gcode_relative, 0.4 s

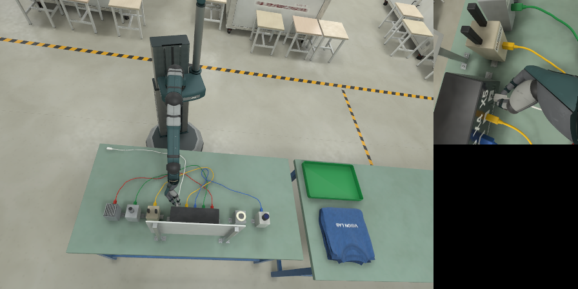R 815 -159 879, 78 33 -53, -23 -63 -74, 3, tips 14 34 124, 16 58 125, 7 46 62. Base. Camera 1207 -237 2248, -45 26 -85, 30 95 14

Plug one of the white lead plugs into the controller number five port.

G91 G1 X2.4 Y0.4 Z0.0 A0.0 B0.0 C0.0 S0.5
M100 (thumb) 2.6 11.5 -6.2
M100 (index) 2.5 -10.9 -7.0
